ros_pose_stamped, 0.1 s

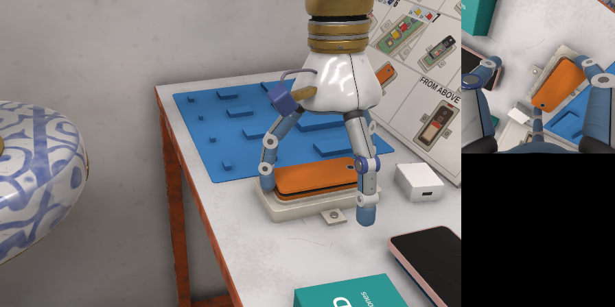R 482 -185 41, -3 -17 -98, 9 98 -18, 128, tips 0 -71 147, 62 35 147, -63 36 147. Camera 228 -538 337, 30 80 -52, 93 -36 -1
pose: {position: {x: 0.4823, y: -0.1846, z: 0.0411}, orientation: {x: -0.047, y: -0.995, z: 0.088, w: 0.010}}
gripper: {position: 0.1278}
thumb: {thumb_x: 0.0000, thumb_y: -0.0714, thumb_z: 0.1472}
index: {index_x: 0.0624, index_y: 0.0350, index_z: 0.1473}
middle: {middle_x: -0.0633, middle_y: 0.0357, middle_z: 0.1471}

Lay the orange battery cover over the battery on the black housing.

gripper: {position: 0.1390}
thumb: {thumb_x: 0.0000, thumb_y: -0.0776, thumb_z: 0.1462}
index: {index_x: 0.0676, index_y: 0.0392, index_z: 0.1464}
middle: {middle_x: -0.0674, middle_y: 0.0388, middle_z: 0.1462}
